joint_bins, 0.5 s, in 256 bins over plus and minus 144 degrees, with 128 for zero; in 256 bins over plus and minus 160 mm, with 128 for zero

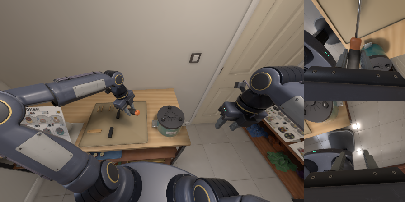R joints -6 -15 5 106 -18 92 11, 282 -263 1222, 0 0 -100, 0 -100 0, 48. L joints 33 15 50 105 -20 70 94, 393 170 1114, -3 -21 -98, 94 -35 4, 32. Torso joints 579. Base. Camera 50 9 1592, 67 7 -74, 11 -99 0

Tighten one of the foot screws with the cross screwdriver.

128 128 128 128 128 128 128 110 136 134 131 123 148 126 123 53 129 128 128 128
